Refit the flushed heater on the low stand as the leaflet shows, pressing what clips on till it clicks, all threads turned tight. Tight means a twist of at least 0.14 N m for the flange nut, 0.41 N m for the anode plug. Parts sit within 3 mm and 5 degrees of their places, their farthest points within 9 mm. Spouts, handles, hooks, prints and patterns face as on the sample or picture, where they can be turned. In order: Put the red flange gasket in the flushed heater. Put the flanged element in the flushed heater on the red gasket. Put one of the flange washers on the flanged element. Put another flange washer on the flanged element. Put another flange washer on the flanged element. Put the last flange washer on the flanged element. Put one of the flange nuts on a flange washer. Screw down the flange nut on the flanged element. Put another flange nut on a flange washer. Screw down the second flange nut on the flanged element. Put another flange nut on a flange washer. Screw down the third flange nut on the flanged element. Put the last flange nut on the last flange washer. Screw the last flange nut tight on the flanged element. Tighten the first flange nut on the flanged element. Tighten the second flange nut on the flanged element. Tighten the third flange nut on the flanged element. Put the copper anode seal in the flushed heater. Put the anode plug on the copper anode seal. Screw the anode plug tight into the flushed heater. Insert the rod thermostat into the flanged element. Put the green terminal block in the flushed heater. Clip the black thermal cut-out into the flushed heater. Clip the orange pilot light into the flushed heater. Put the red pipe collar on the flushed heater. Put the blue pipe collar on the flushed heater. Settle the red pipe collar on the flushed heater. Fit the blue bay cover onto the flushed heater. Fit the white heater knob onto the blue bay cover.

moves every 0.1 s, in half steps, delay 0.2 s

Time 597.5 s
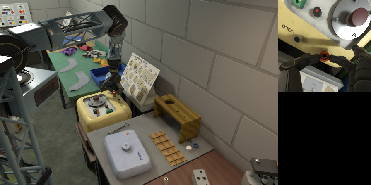C532 R455705587495600502413495549026t500474659i530594676m500523660r470594677e456554508

R496522500
R496520502
R496518502
R497518499
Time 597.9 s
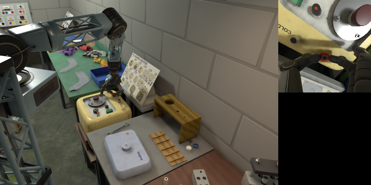C532 R455709587495600502413495549026t500474659i530594676m500523659r470594677e455557508

R497520499
R496520500
hold
hold
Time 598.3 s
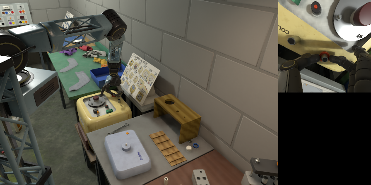C532 R455711587495600502413495549026t500474659i530594676m500523659r470594677e455559508

hold
R497508499t500502499m500497499
R497506499t500501500m500499500
R496504500t500499500m500501500
hold
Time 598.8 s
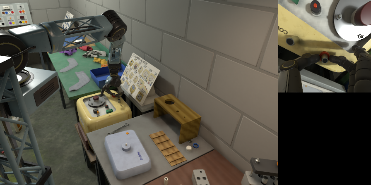C532 R455712587495600503413494549026t500474658i530594676m500523660r470595676e455560508

Rt500498500m500502500
R496506502497498499500t500497500
Rt500495500m500504500e548534458
hold
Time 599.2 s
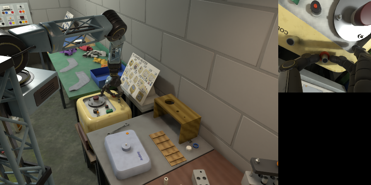C532 R455712587495600503413494549028t500473658i530594676m500524660r470595676e455559508

hold
R496488500
R496468497
R503446480i500504498r500503499
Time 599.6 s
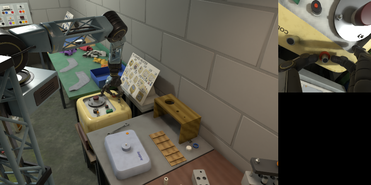C532 R455712587494600502413494549035t500469658i530594676m500528660r470595676e456560508

R509438454499504498500i500515492r500516491e578452425
R520444425499518498500i500517491r500521488e585438410
R525458404497536499500i500516490r500520487
R526470399497554499500i500515490r500514490
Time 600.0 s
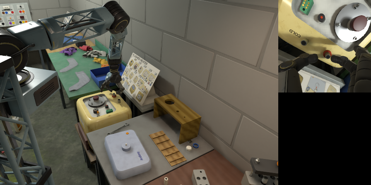C532 R457700581495600503414495551036t500469658i530602672m500528660r470603672e459549505

R524478398497568499500t500501499i500513491
R525482400497576499500i500510493r500508493
R523484401496576497500i500505496r500505496
R523486401496576497500r500503497e552466428
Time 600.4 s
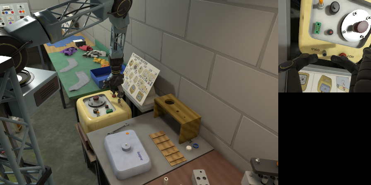C532 R464693559497600505442494581036t500469658i530621660m500528660r470620661e461529498

R521488402496576497500r500502498e556474428
R523488401495576498500e558478427
R521488402495574498500
R518488401495574498500i500501499
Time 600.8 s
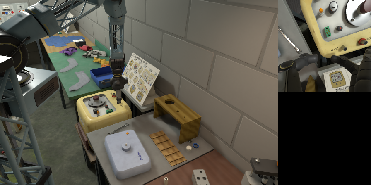C532 R470689538500600505494495600036t500469658i530624658m500528660r470624658e455512496

R518490401495574498500
R523490405493574499500
R533488406495574498500
R547482410497576499500
